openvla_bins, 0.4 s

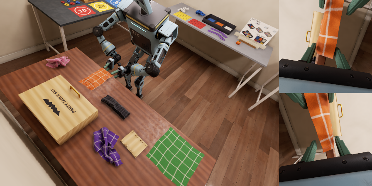R -332 -225 1438, -46 66 -59, 17 -59 -79, 52. L -256 -161 1404, -78 41 -47, -16 60 79, 52. Base. Camera 1005, 19 -62 -76

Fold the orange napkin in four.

130 124 124 128 128 128 120 130 124 125 127 127 129 122 128 128 128
